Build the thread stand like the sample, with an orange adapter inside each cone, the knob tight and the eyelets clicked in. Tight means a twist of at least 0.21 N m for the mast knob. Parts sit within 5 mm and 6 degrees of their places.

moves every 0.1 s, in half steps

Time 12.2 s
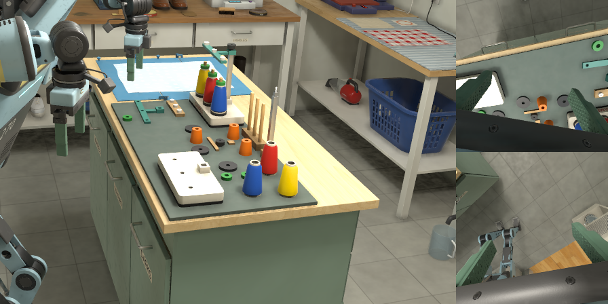C526 R427655571501600499489499401110e355617552 L442675742500600500510500599110e389609798

hold
R500494500 L500494500
R497478500e497484497 L497478500e500490508
R496458501500500497500e493466499 L497460500500500497500e499474510
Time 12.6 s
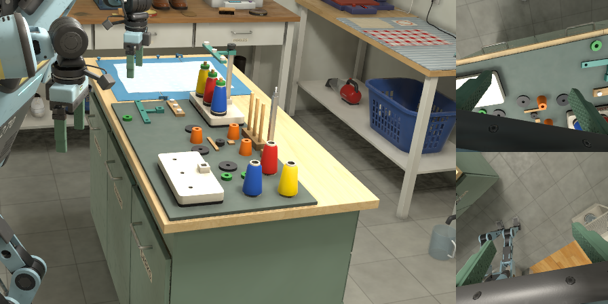C526 R427653571501600499489499401110e354615552 L441673742500600500510500599110e389608798

R496444501e490452501 L499446501e494460506
R496446499499500499500e494448506 L497444500499500499500e493458501
R497448500e493446507 L500448500e493454499
R499456501e492446509 L500456500501500499500e493452496
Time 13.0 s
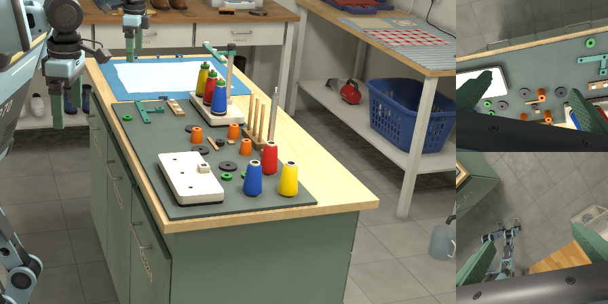C526 R426640571503600499489499401110e352604553 L441660742502600499510501599110e388599799

R500462500501500499500e492448509 L500460500e493454493
R501464499e493450510 L500464500500500500500e491456492
R503468500500500500500e499450513 L500470500e493458490
R506482500500500503500e503454514 L503482500500500503500e499462487
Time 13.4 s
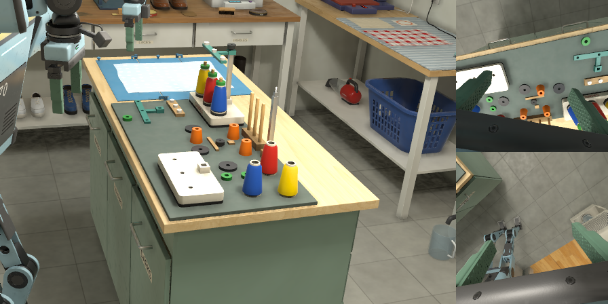C526 R426631571503600499489499401110e351593555 L441651742502600500510500599110e386589797

R508500500500500506500e509470511 L506498500500500506500e507478487
R507512499 L506510500
R504510499
hold
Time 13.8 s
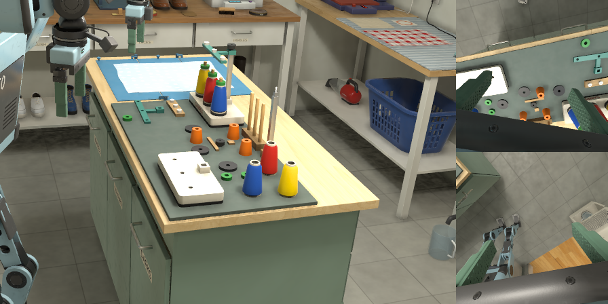C526 R428634571500600499489499401110e353589557 L442653742499600500510500599110e388586795

hold
hold
L501498501
L503498506500498500500
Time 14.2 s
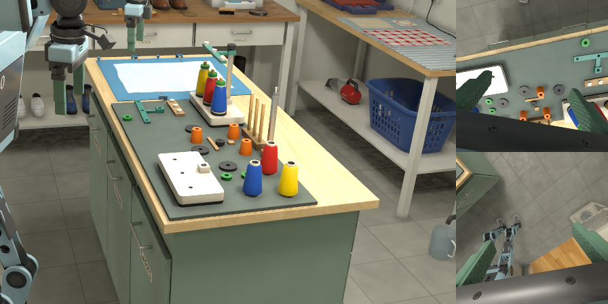C526 R427633571500600499489499401110e353589557 L442652742500600500510500599110e387586796

L501496510501496499500
L500492517500494497500
L500490525500490497500
L500490534500488497500e476496513
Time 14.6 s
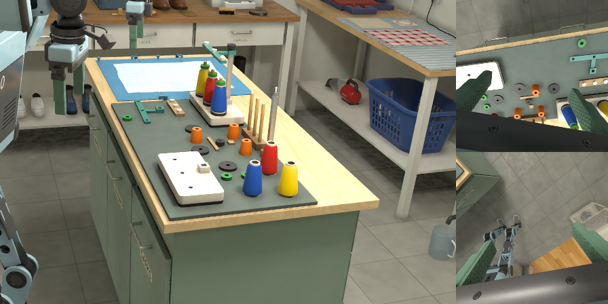C526 R427633571501600499489499401110e353589557 L442651747501600500504500600110e385587798

L500490540501486496500
L500488542500484494500
L497490548499482496500e469504520
L496488555499480496500e463502520
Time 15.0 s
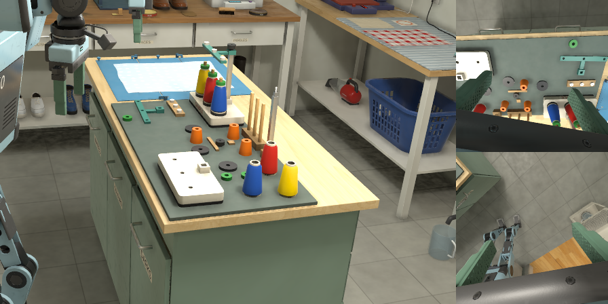C526 R427633571500600499489499401110e353589557 L442649757505600500491501600110e379587802

L493488558499478496500e462508524
L492490559499476496500e459512527
R500500500 L489494562497474497500e459514527
L488496564496474496500e456518530
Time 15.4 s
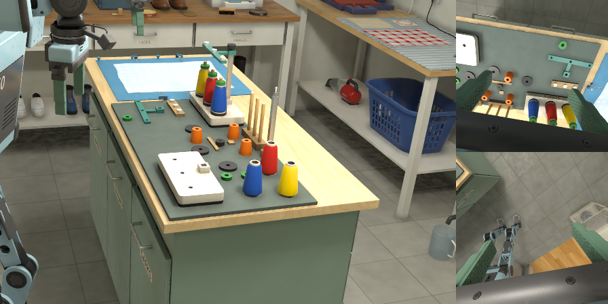C526 R427632571501600499489499401110e353589557 L440647770508600498473504596110e370590808

L483500565493474496500e455524531
L482506564493474499500e456528530
L481510560492474500500e459532530
L479514555490474499500e459536530
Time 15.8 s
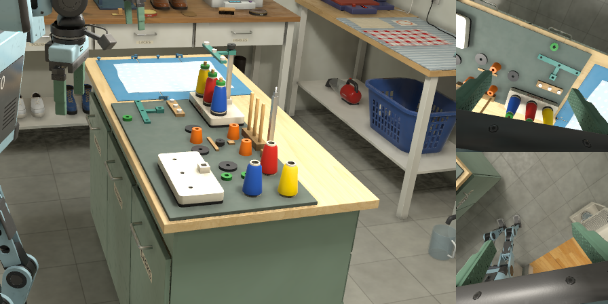C526 R427632571501600499489499401110e353589557 L437648783510599493455511589110e361596815

L479518552490474499500
L478528548489476503500
L480532540487478504500e473552527
L483536531486478503500e478556526
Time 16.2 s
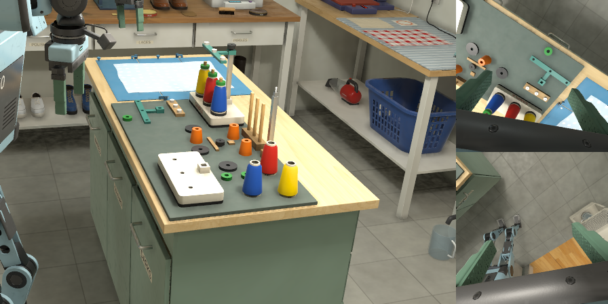C526 R427632571501600499489499401110e353589557 L433653792511599487441517579110e353606821

L486538523486480503500e482556524
L487540516487484504500e487556521
L492544509487486507500e499558518
L499548499486488509500e507560516
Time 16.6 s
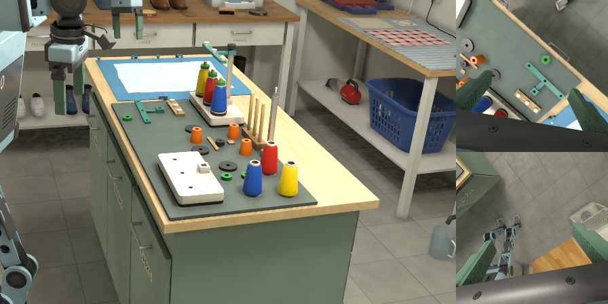C526 R427633571501600499489499401110e353589557 L430664796509597476430523568110e351618826

L506542491487490507500e509560514
L507542484489492506500e518556510
L511538477490492507500e524552507
L515536473492494509500e530548504
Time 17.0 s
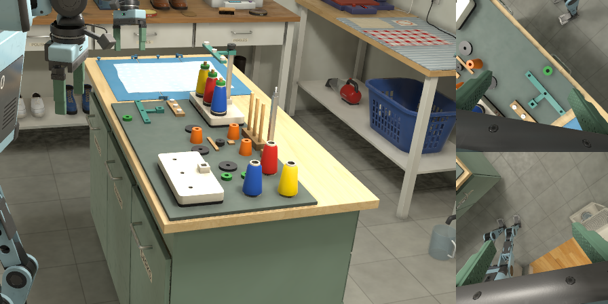C526 R427632571501600499489499401110e353589557 L432672792505595468425525561110e355631828

L521532470494496509500e538544501
L522528466496498507500e544536498
L525522463499498507500
L525518463501498507500
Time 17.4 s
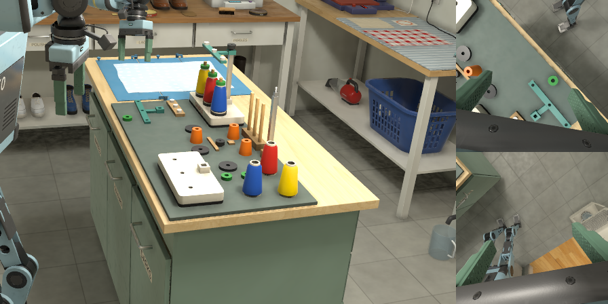C526 R427633571501600499489499401110e353590556 L437678784500594466422521559110e364639827

L528508463503498506500e548514491
L527508464504500504500e549504487
L529506462507500504500e555500484
L528506463510502504500e552498484
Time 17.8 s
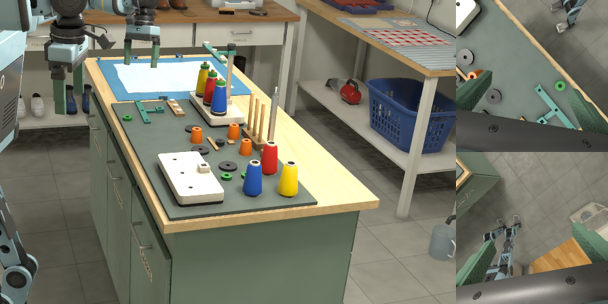C526 R427633571500600499489499401110e353589557 L443680777497595470421516560110e374641825

L525496472511500503500e542492486
L522492474513500501500e541488484
L520492477513500501500e538486484
L520490480513500499500e537482483
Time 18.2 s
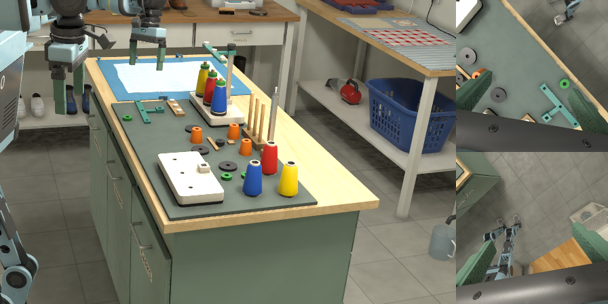C526 R427632571501600499489499401110e353589557 L448678771496598480421509561110e384639821

L520488483513498499500e528480486
L518486487513498499500e527478484
L516488490513498499500e527478484
L514488491513498499500e523478486
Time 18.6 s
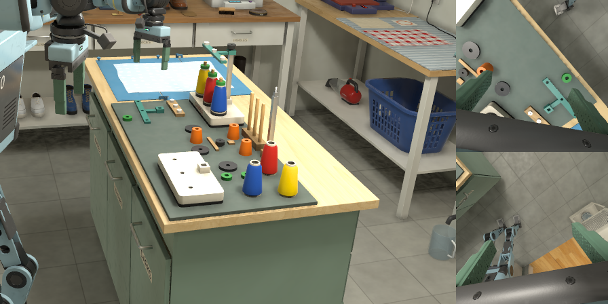C526 R427633571501600499489499401110e353589557 L451676768497599489420504560110e390634818

L513488493513498499500e518478487
L513484496511498497500e514480489
L508490497508498497500e513484490
L508492497507498499500e511488491
